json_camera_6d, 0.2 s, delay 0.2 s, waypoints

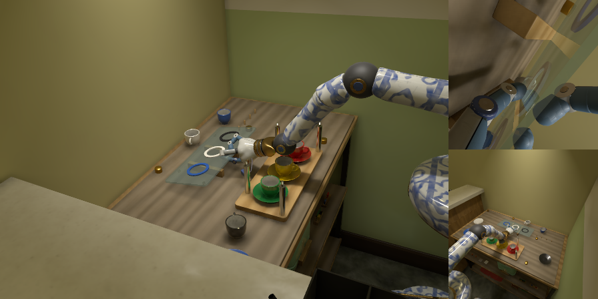R -5 17 1436, -79 14 59, -40 -86 -33, 12, tips 0 -4 149, 16 9 108, -17 10 108. Base. Camera 839, -7 -84 -53
{"arm": {"position": [-0.005, 0.017, 1.436], "rotation": [-0.462, 0.499, -0.733, -0.397, -0.856, -0.333], "gripper": 0.012, "thumb": [0.000, -0.004, 0.149], "index": [0.016, 0.009, 0.108], "middle": [-0.017, 0.010, 0.108]}, "base": [0.000, 0.000, 0.000]}

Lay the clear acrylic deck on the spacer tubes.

{"arm": {"position": [-0.008, -0.038, 1.401], "rotation": [-0.461, 0.500, -0.733, -0.303, -0.865, -0.400], "gripper": 0.001, "thumb": [0.000, 0.001, 0.146], "index": [0.017, 0.009, 0.108], "middle": [-0.017, 0.010, 0.109]}, "base": [0.000, 0.000, 0.000]}
